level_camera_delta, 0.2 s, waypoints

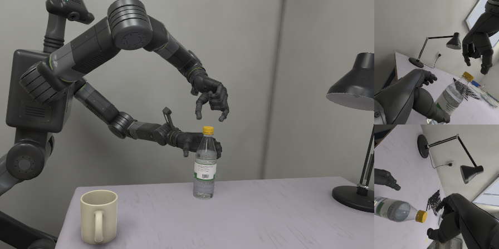R 78 159 888, -16 68 -72, 98 0 -22, 31, tips 15 15 125, 15 78 125, 6 43 74, -10 40 64, -21 39 60. L 66 286 959, 16 21 -96, -97 21 -12, 89, tips 15 5 125, 21 -99 125, 4 -99 126, -12 -100 122, -27 -97 106. Camera 407, 1 21 98, 100 -6 0

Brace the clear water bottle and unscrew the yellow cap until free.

R495496501448471505501t500500500i500500500m500500499r500500502l500500500 L500500500500500501501t500500500i500500500m500499500r500500500l500500500
